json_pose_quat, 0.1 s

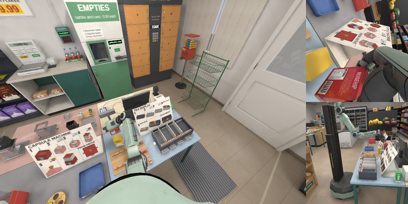R 728 121 173, 56 7 -83, -13 99 0, 83, tips 19 5 149, 31 107 150, 8 107 149, -13 52 68. Base. Head -21 43. Camera 107 -29 975, 68 -26 -68, -35 -94 0
{"arm": {"position": [0.728, 0.121, 0.173], "rotation": [0.294, -0.062, 0.953, 0.018], "gripper": 0.083, "thumb": [0.019, 0.005, 0.149], "index": [0.031, 0.107, 0.150], "middle": [0.008, 0.107, 0.149], "ring": [-0.013, 0.052, 0.068]}, "base": [0.000, 0.000, 0.000], "head": [-0.361, 0.752]}

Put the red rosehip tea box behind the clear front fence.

{"arm": {"position": [0.719, 0.089, 0.201], "rotation": [0.295, 0.043, 0.955, -0.014], "gripper": 0.068, "thumb": [0.020, 0.031, 0.148], "index": [0.030, 0.093, 0.150], "middle": [0.008, 0.093, 0.148], "ring": [-0.013, 0.051, 0.068]}}
